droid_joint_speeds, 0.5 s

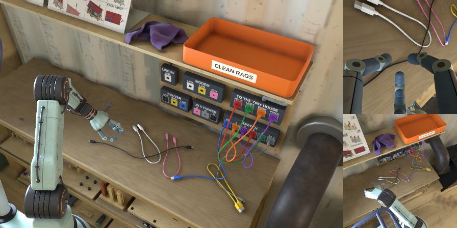R joints -31 33 106 123 -58 25, 469 102 86, 28 -61 -74, -71 -65 27, 32, tips 0 -24 147, 21 12 146, -21 12 146. Torso joints 283. Base. Camera -348 -690 1298, 61 37 -70, 51 -86 0

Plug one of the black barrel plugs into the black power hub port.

[0.50, 0.02, 0.09, -0.74, 0.22, 0.04, 0.77, 0.000, 0.000, 0.000, 0.000, 0.000, 0.000, 0.000, 0.000, 0.000, 0.000, 0.000, 0.000, 0.000]
